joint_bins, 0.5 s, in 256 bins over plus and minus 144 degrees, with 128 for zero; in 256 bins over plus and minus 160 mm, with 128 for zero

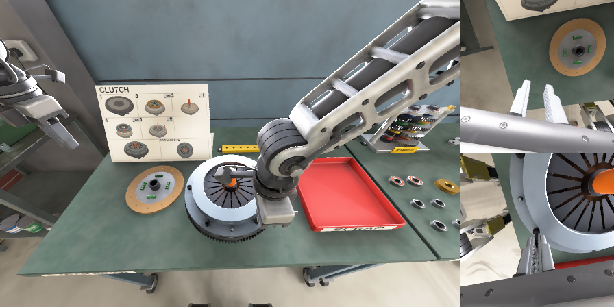R joints 133 13 -132 133 -71 43 2, 271 -72 143, 0 0 -100, 100 7 0, 5. L joints 78 72 -62 95 -92 107 1, 419 419 233, 0 0 -100, -34 -94 0, 24. Torso joints 465. Base. Head 0 45. Camera 121 0 491, 71 0 -71, 0 -100 0

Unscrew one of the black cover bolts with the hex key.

128 128 128 128 128 128 129 1 128 128 128 128 128 128 128 55 128 128 128 128 128 128
